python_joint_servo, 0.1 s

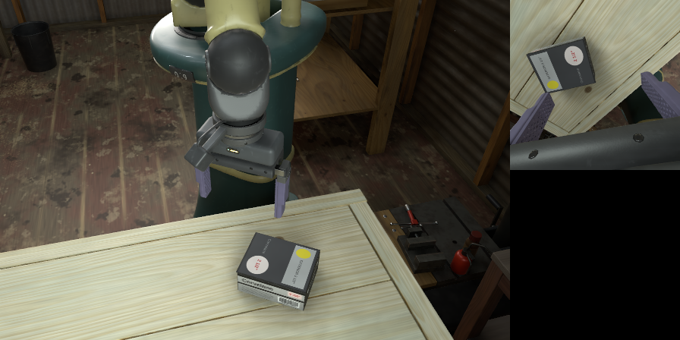R joints -41 40 0 99 1 41 31, 446 334 1039, -1 0 -100, 16 -99 0, 110. Torso joints 789. Camera 874 609 1520, -66 -39 -64, -51 86 0
arm.servo_j([-0.715, 0.696, -0.004, 1.728, 0.011, 0.720, 0.541])
arm.gripper.move(0.110)
torso.move(0.789)

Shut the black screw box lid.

finish()
